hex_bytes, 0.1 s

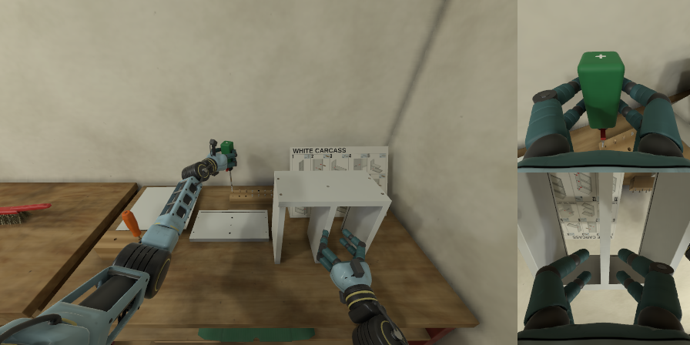R 206 442 344, -4 -1 100, -100 1 -4, 38, tips 19 -27 131, 19 27 131, -19 27 131, -19 -27 131. L -126 390 731, 35 17 92, 93 0 -36, 34, tips 19 22 129, 19 -29 131, -19 -28 131, -19 23 129. Base. Head 18 33. Camera 629, 0 55 84, 100 0 0

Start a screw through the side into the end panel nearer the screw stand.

800800800800800800A9780080080080080080080080080080080080081A7FE7FD800800800D36800800800800800800800800800800800800800800800800800
